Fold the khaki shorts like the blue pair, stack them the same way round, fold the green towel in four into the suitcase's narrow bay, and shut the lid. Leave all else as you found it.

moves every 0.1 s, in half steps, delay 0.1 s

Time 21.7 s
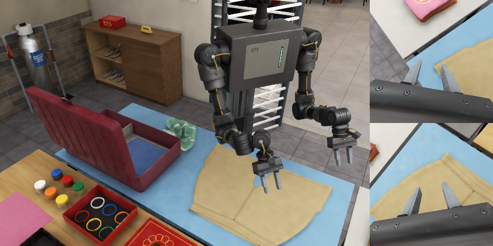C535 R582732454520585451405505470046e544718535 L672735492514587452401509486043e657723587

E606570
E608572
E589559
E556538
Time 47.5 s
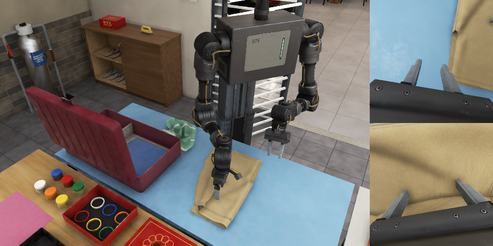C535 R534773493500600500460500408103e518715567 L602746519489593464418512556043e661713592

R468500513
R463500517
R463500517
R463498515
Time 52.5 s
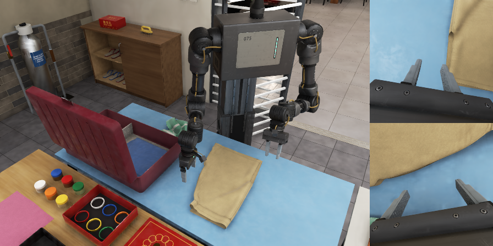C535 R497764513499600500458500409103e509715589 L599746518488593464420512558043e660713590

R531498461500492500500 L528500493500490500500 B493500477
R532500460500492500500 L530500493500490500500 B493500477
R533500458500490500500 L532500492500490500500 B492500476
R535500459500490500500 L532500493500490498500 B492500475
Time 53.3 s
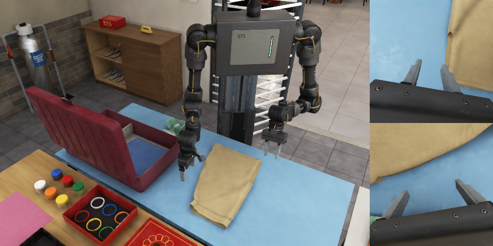C535 R496764514500600500457500410103e506715590 L598746519488593465420512559043e662713587

R537500455498490500500 L535500492500490500500 B492500474
R536500456500490500500 L535500493500490500500 B492500474
R536500456500490500500 L533500493500490500500 B492500474
R536498453500488500500 L533500492500490500500 B491500475
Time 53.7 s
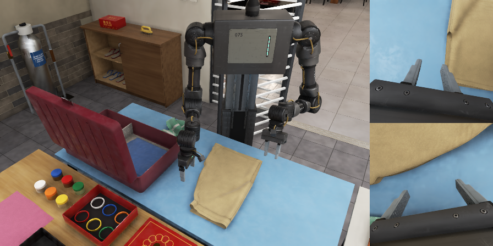C535 R496764514500600500456500410103e505714590 L598746519488593465420512559043e662712587

R538498453500488500500 L535500491500488500500 B491500474
R538498456500490500500 L535500492498488501500 B492500475
R536500458499490498500 L535500492498490501500 B492500475
R538500454499490498500 L535500491500490500500 B492500475
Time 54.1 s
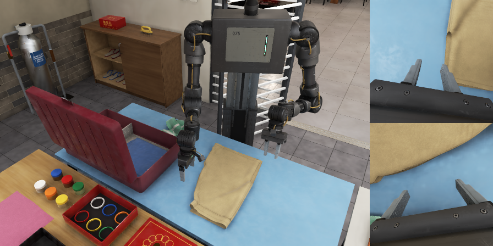C535 R496764514499600500456500410103e506712591 L598746519488593464420512559043e663712587

R536500456500490500500 L534500493502490499500 B492500475
R536500458498490501500 L532500495499490498500 B493500476
R535500457498490501500 L531500492499490498500 B493500476
R536498456500490500500 L533500491500490500500 B493500477
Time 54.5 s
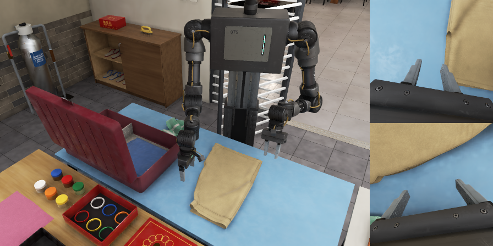C535 R496764514500600500457500410103e506709591 L598746519488593464420513559043e664711585

R534498458500490500500 L534500492500490500500 B492500478
R533498461499490498500 L533500494500490500500 B493500479
R534500463500490500500 L531498495500490500500 B493500479
R533500462500492500500 L529500495500490500500 B493500479
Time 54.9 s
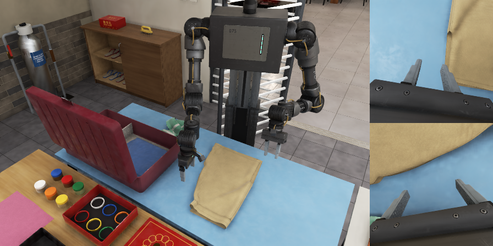C535 R496764514500600500457500410103e507706590 L598745520488593465420512558043e663711586

R531500463500492500500 L529500495499492498500 B494500480
R529500465500492500500 L529500494500492500500 B494500481
R529500464498492501500 L527500495500492500500 B494500483
R528498468497492499500 L526500497500492500500 B495500484
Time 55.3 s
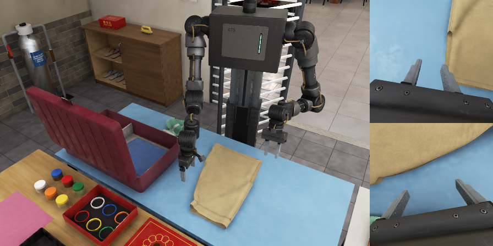C535 R497764513499600500457500410103e508703590 L598746520488593465420512558043e664710586

R528498473499492498500 L526500497500492500500 B495500484
R524498470500492500500 L523500496500492500500 B495500485
R523500472500492500500 L521500497500492500500 B495500486
R522500475500494500500 L523500495500494500500 B496500487
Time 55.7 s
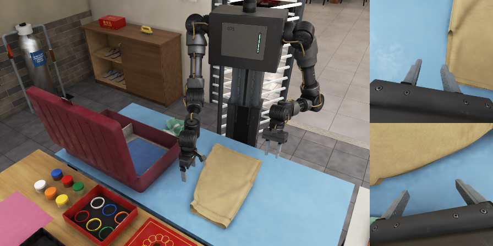C535 R497764513500600500458500409103e509700590 L599745520489593464419512558043e665710586

R521500477500494500500 L519500497500494500500 B497500489
R520498480 L518500498500494500500 B497500490
R518500481500496500500 L518500498499496498500 B497500491
R517500482500496500500 L516502499500496500500 B497500492
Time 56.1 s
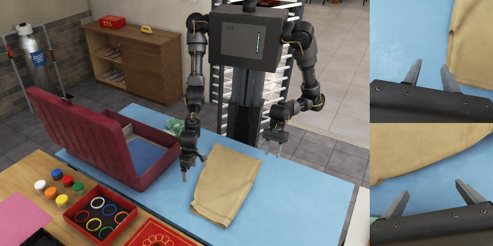C535 R499764513500600500458500409103e510697589 L600746520489593464419512557043e665709587

R514498486500496500500 L513500498500496500500 B498500493
R514500488500496500500 L512500499500496500500 B498500494
R510502490 L509498499 B499500496
R509500489500498500500 L509500499500498500500e511496495 B499500498
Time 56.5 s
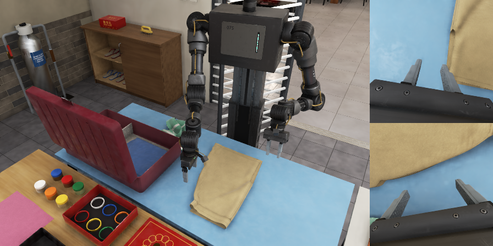C535 R499764512500600500459500409103e510694588 L601746520489593464418512556043e666709587

R509498491500498500500 L507500500500498500500e509496496 B499500499
R507498495 L507500500500498500500
R504500499500498500500
R503500500 L502500503500498500500
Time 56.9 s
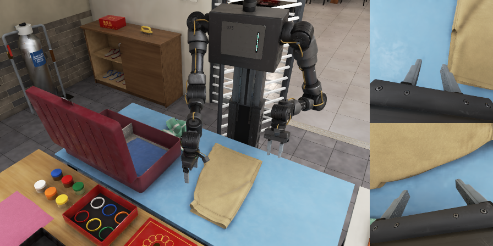C535 R501764511499600500460500408103e511693587 L602746521489593464418512556043e667709587

R502500499 L501500502
hold
hold
hold
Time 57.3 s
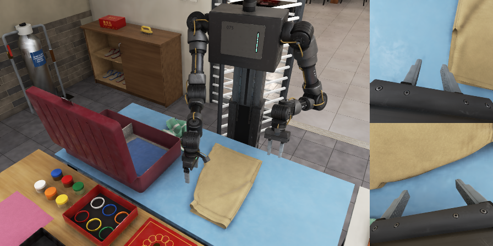C535 R501764511499600500461500408103e511693587 L602746521490593464417512555043e668708587

hold
R503498505 L489500495500508497503
R510498510500502500496 L479502488502516496500
R516498516 L466504480503524493500
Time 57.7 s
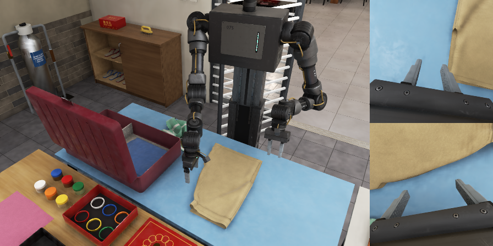C535 R502764512500600500460500408103e512694588 L601746520489593465420513558045e664710587

R517496517500504500493 L460506477504530492500
R518496519500504500500 L457508474503534490500
R517498517500504500500 L462510478504530492500
R511500512 L477506484503520493500
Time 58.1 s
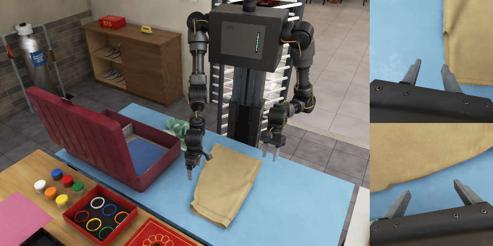C535 R505763515499600500458500409096e513698592 L593747515488594469434515574046e649713587

R506500505e493506507
R503498500500500500496e491502504 L499500498499502498503
R506498508500502500500e497506510 L488504494500512497500
R514498512e505510514 L474508484503522493500
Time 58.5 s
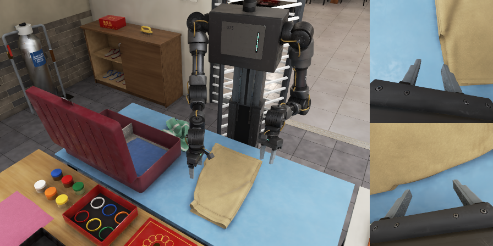C535 R506763516499600500457500410092e512699594 L591748514488595471440516578049e647714585

R511500512499502498500e502508513 L476508487504520495500
Re498502504 L488502494
R500498500500502500497 L497500500500502500500
R507498507 L489504495500510497500
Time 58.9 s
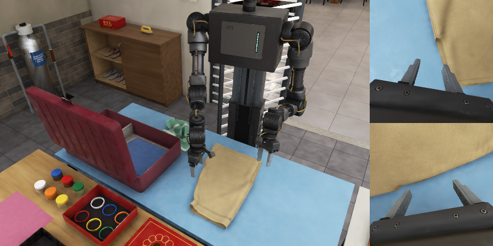C535 R508763518500600500456500410089e512700596 L587749511488596474449517585049e641714584

R514498512500502500496 L478510486503524493503
R517500517500504500500 L467514481503532490500
R516500516 L467514481503532490500
R511500512 L478510489503522493500
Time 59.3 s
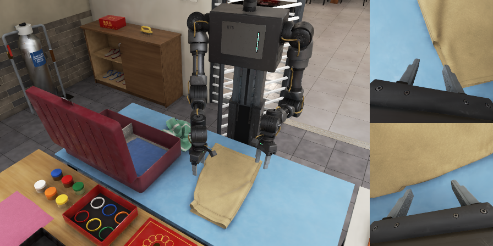C535 R511763521499600500454499411085e514702599 L583751509489597477465517592052e634714580

Re494502502 L492504496502510499500
R501500502502502499497
R505500504 L493504497500510497500
R512500511499502498500 L481512491503522493500
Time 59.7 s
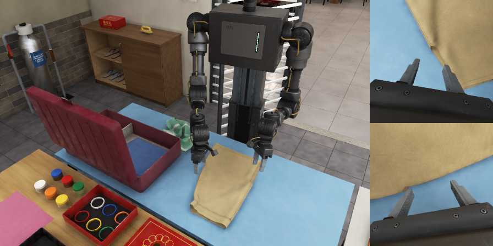C535 R512763522500600500453500412082e513702599 L580752508489597480474517595052e632714580

R511500509500502500500 L480512489503522493500
R503500505500502500500
R500500500500500500496e491498494 L497500500500502500503
R505500504500502500500e493500497 L496504498502508499500
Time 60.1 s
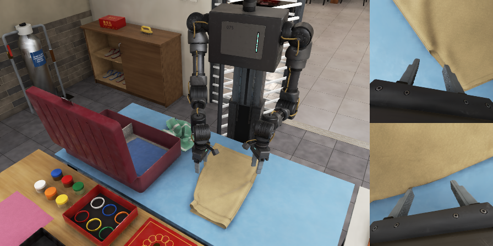C535 R513763523500600500452500412078e514703600 L578754506490598482484517597052e629714578

R510498510e500502503 L485510493501520494500
R511500509e505502507 L483512493503522493500
Re498500501 L491506494
R501500502
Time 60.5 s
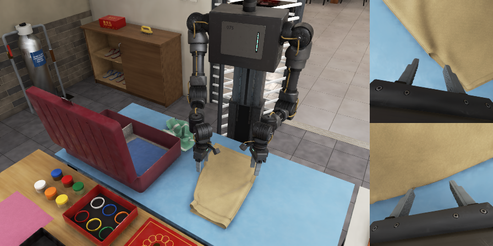C535 R515763524500600500452500412078e513703601 L575756505491598484496515599055e626714575

R503500505500502500497e498498497 L496504498502508499500
R511500509500504500500e501500502 L487512495502520496500
R512502511e502504506 L480518492505530494503
R514508512499504498496e504506509 L479522491507534493500
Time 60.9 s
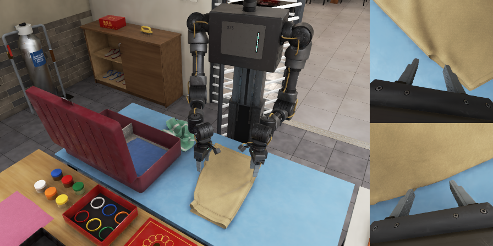C535 R516763526500600500450500413075e513703601 L574757504491599486505514599055e623713573

R514512512500504500493 L480524492507534493500
R515514514500504500500 L483526493507534493500
R515516514500504500496 L484526494507532493500
R514518512 L485528493507532493500
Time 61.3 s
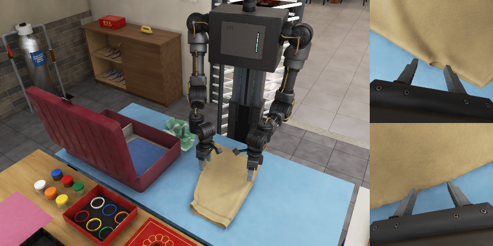C535 R520766529500600500447499415064e514705603 L569763502495600494532507594058e617712569

R511518509500504500500 L487528495505532494500
R510518508 L488528496505530494503
R509516509502502499497 L490522497504524495500
R506512508502502499500 L494516499504516495500
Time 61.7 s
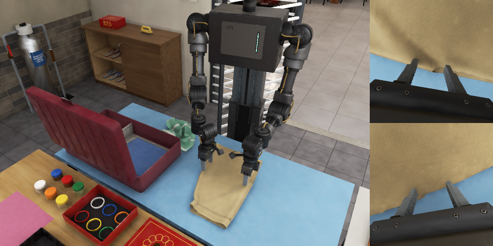C535 R522769530500600500446499416061e514705605 L567768501499600499549502587060e614710564

R503506505 L499508498503510498500
L500504500
R500500500
hold
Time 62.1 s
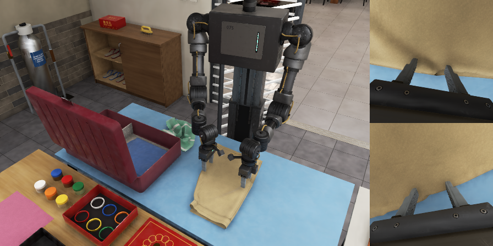C535 R522770531500600500445500416061e514705605 L567770501500600500555500584061e614709562

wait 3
R500502500
R500504500 L500504500
R500506500 L500506500
R500506500 L500506500
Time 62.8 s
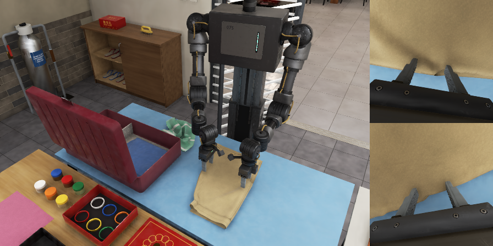C535 R522771531500600500445500416061e513705605 L567771501500600500555500584061e614709562

R500506500 L500506500
R500508500 L500508500
R500508500 L500508500
R500506500 L500506500498500501497
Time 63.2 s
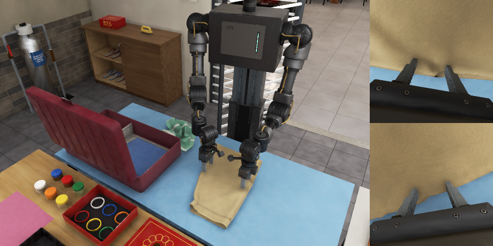C535 R522772531500600500445500416061e513705604 L567772501500600500555500584061e614709562

R500506500 L500506500498500501509
R500506500 L501506502
R500506500 L501506502
R500506500 L500506500
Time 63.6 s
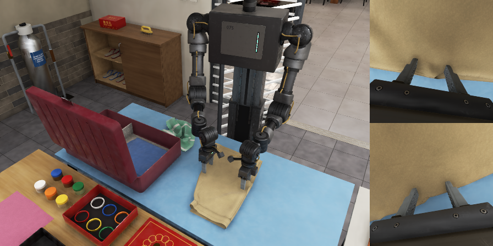C535 R522774531500600500445500416061e512705604 L567773501500600500555501584060e614709562

R500508500 L500508500
L500508500
R500506500
L500506500502500499500
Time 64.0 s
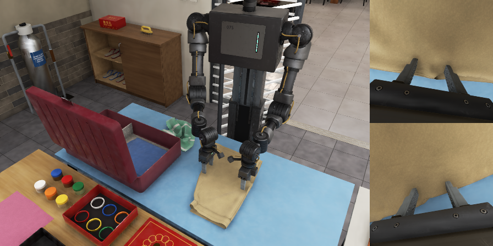C535 R522774531500600500445500416061e512705604 L567774501499600499555501584060e614709562

R500506500500500500500
hold
hold
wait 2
R500506500500500500493 L501508502502500499494
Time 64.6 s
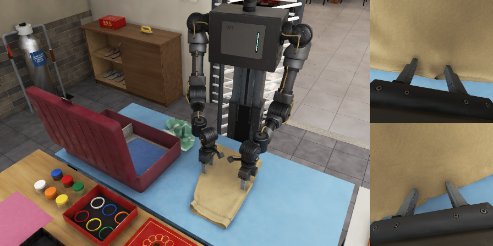C535 R522774531500600500445500416061e512705604 L567774501500600499555501584060e614709562

hold
L500506500
L500506500
R500506500500500500495 L500506500500500500495
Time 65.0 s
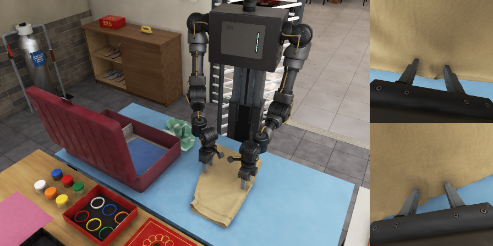C535 R522774531500600500445500416049e512705604 L566774501500600499555500584049e614709562

hold
L501508502
hold
R500506500500500500494 L501506502502500499494
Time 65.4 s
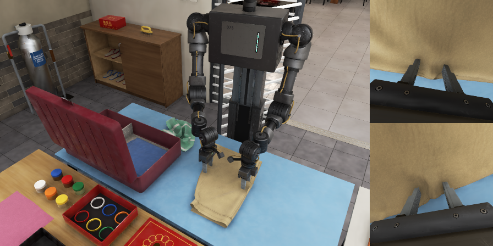C535 R522774531500600500445500416049e512705604 L567774501500600499555501584049e614709562

hold
L500508500
hold
R498506501500500500494 L500508500502500499494
L500506500
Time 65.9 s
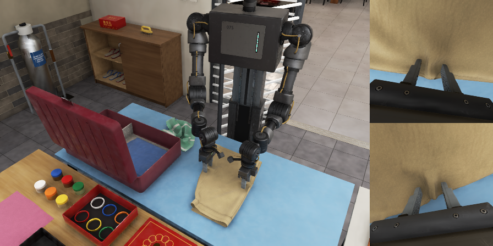C535 R522774531500600499445500416038e512705604 L567774501500600499555501584038e614709562

hold
L500508500
R500508500501500502494 L501508502500500500494
hold
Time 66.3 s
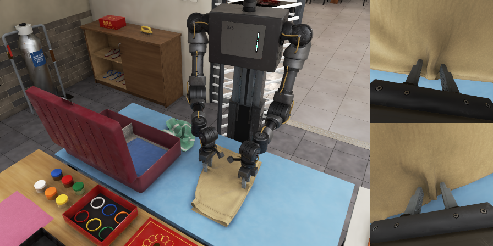C535 R522774531500600500446499416033e512705604 L567774501500600499555501584032e614709562

R498506501 L501506502
hold
R500506500500500500494 L500508500502500499494
hold
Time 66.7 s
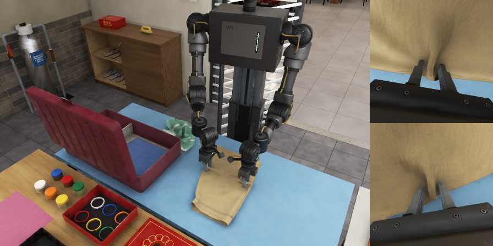C535 R522774531500600500446499416027e512705604 L566774501500600499555501584027e614709562

hold
hold
R498508501502500499494 L501508502503500500494
L501506502
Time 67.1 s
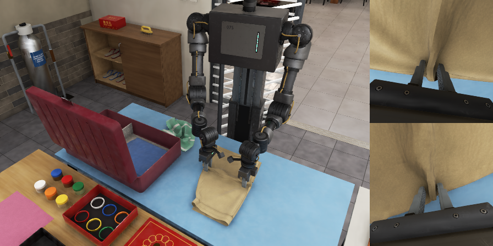C535 R522774531500600500446500416022e512705604 L566774501500600500555500584022e614709562

R500506500
hold
R498506501500502500494 L501508502500500500494
hold
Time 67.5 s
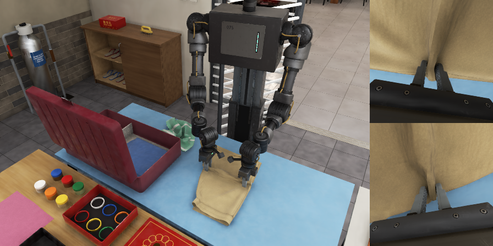C535 R522774531500600500445500416016e512705604 L566774501499600500555501584017e614709562

hold
R500508500
R500508500501500502494 L503508500502500499493
hold
